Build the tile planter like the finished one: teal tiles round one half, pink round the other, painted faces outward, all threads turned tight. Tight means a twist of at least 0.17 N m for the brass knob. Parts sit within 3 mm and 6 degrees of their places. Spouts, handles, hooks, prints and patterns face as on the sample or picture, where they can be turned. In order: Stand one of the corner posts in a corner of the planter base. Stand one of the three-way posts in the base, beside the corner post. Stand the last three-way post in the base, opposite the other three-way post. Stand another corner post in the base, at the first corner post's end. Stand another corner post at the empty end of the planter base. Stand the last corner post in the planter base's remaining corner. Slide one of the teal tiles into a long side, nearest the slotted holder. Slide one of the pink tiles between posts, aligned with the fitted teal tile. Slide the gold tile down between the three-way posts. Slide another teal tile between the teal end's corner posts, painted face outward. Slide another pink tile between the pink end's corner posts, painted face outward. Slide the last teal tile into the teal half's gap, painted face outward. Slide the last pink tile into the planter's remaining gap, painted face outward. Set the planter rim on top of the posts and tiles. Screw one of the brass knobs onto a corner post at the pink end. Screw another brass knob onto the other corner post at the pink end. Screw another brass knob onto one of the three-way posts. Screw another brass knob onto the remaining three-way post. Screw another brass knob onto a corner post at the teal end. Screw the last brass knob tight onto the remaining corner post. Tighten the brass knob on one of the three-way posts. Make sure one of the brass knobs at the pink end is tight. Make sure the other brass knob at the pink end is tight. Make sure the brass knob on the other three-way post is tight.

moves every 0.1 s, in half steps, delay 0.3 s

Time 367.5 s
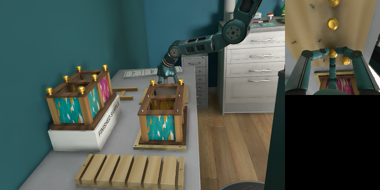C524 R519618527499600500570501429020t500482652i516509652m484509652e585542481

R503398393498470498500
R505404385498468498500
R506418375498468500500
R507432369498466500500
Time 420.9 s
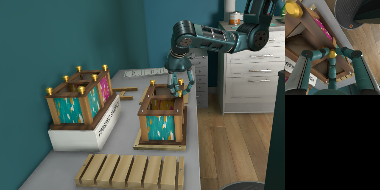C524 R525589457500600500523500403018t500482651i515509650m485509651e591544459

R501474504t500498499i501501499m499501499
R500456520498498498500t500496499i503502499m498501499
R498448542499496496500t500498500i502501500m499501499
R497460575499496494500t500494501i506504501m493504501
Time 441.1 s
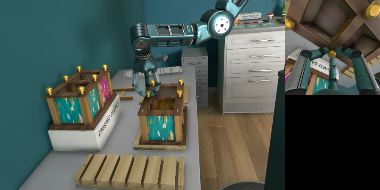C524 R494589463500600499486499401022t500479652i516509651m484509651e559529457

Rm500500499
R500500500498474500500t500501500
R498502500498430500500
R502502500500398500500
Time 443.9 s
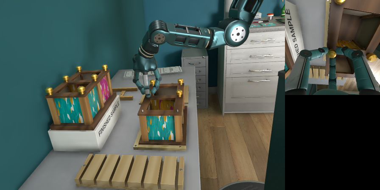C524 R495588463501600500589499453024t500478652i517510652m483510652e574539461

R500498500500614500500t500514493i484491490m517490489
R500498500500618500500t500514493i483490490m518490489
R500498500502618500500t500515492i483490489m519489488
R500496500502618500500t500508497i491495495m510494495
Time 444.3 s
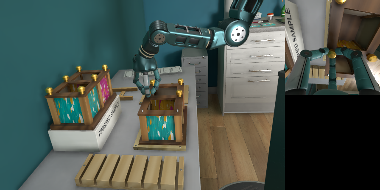C524 R495589463500600499578499437019t500480651i514508650m485509651e574539461

R500496502500618500500t500500501i500500501m500500501
R502496502500568500500t500499500i501500500m499500500
R502498502500478498500t500498500i501501500m499501500
R502500500500410498500
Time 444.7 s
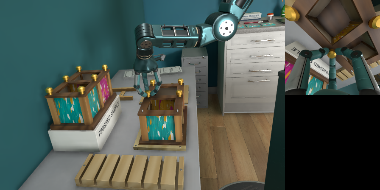C524 R495589463500600500505500400020t500480651i515508651m485509651e563532457

R502500500500386500500
R502500500500382502500i500500499m500500499
R502500502500382500500t500501499
R500500502500382500500t500503501i499499502m501499501
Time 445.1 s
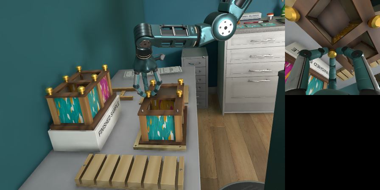C524 R494588463501600500524500403024t500478651i517510651m483510652e562532457

R500500500500384500500i499500502
R500500500500434502500t500498501i501501501m499500501
R502500500500520502500t500506497i491495495m508495496
R502500500500588500500t500513493i483490489m516490490
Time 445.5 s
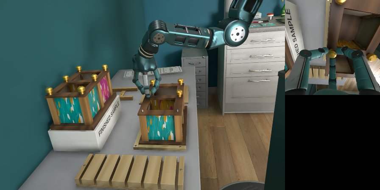C524 R495588463501600500589499454024t500479652i517510652m483510652e574539461

R500500500500614500500t500514493m517490490
R498498500500618500500t500514493i485491491m517490490
R498498500500618500500t500514493m517490489
R500498502502618500500t500507497i492495496m509495495
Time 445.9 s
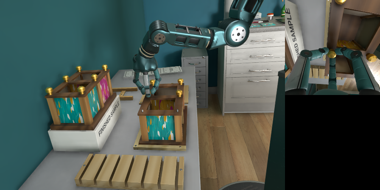C524 R495589463500600499578499437019t500480651i514508650m485509651e574539461

R500498502502618500500t500499500i499500500m500500501
R500498502500594500500i501500500m499500500
R501498504500548498500t500498500i501501500m499501500
R502498502500514498500i501501499
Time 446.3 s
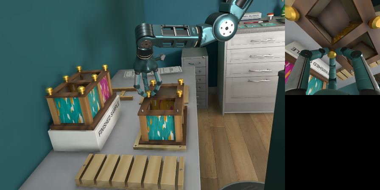C524 R495589463500600500505500400020t500480651i514508650m485509651e563532457

Rm500500499
Rt500501500
R500500500498474500500t500501500
R500502500498430500500
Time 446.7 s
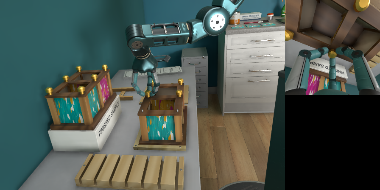C524 R495588463500600500473500404025t500478651i517510651m482510652e555526456

R502502500500396500500
R502500500500384502500
R502498502500384502500
R502500502500384500500
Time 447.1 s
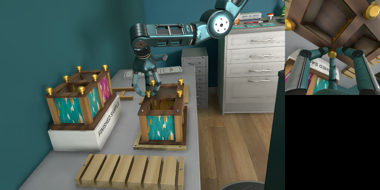C524 R494589463501600499505499400025t500478651i517510650m482510651e558529457

R502500502500382500500t500503501i500500502m501499501
R502500502500382500500m497502501
R500500502500434502500t500498501i499500502
R500500500500522502500t500503498i497498498m504498498
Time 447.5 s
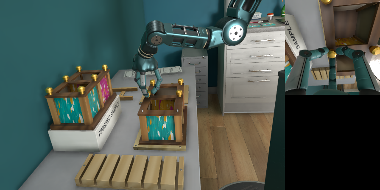C524 R495588463501600500577499436024t500478651i517510650m482510651e571538460

R502500498500590500500t500512495i487493493m515491493
R500500498502614500500t500520491i479488487m524486487
R498500500502618500500t500519491
R500500500500618500500i482490489m520488488
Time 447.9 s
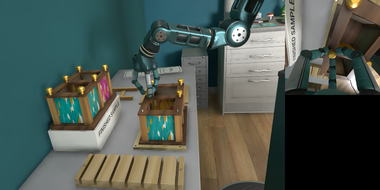C524 R495588463500600499589499454023t500480652i515509651m482510651e576540462

R500500502500618500500t500509496i491495495m510494495
R500500502500618500500t500499500i500500501m499500500
R500498502500568498500i501500500
R500500502500480498500t500498500i501501500m499501500
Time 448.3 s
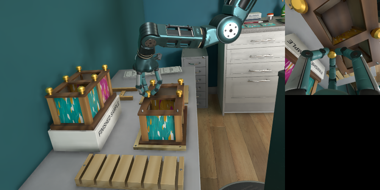C524 R495589463500600499526499403019t500481652i514508650m484509651e566535458

R500502502500410500500t500498500i501501499m499501500
R502500502500386500500
R502498502500382500500
R502500500500382500500
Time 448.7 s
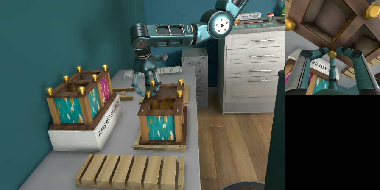C524 R494589463500600500504500400024t500479652i516509651m482510651e559529457

R500502500500382500500t500504500i499500502m502499501
R500500500500384502500
R500498502500434502500t500501501m503499501
R502500502500520502500t500503498i497498498m504498498
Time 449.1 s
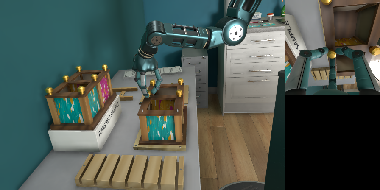C524 R495589463501600500577499436025t500478652i517510650m481511651e572538460

R502500500500588500500t500510495i488493493m512493493
R500500498500614500500t500513494i486492492m515491491
R498500500500618500500t500513494
R498498500500618500500
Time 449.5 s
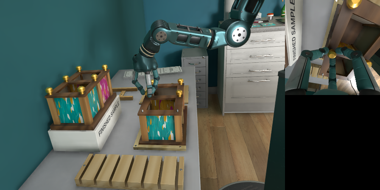C524 R495589463500600500589500454022t500480652i515509652m483510652e576540462

R500498502500618500500t500506498i494496497m507496497
R498498502500618500500t500499500i499500500m500500501
R500498502502568498500i501500500m499500500
R500498502500480498500t500498500i501501500m499501500
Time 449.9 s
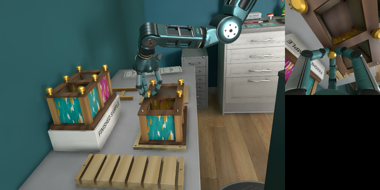C524 R495589463500600499526499403020t500481652i514508651m484509651e566535458

R500500502498412498500t500498500i501501499m498501499
R502500502500386500500t500498500
R504500501500382502500
R502500500500382500500
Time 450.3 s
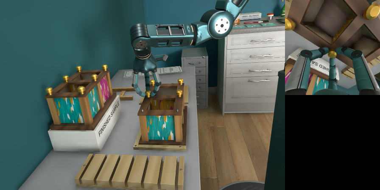C524 R494589463500600499504499400024t500479652i517510652m482510652e559529457

R500500500500382500500t500504501i499499502m502499501
R500500502500384500500
R500500502500432502500t500504500m503498501
R502500502500520502500t500504498i497498498m503498498
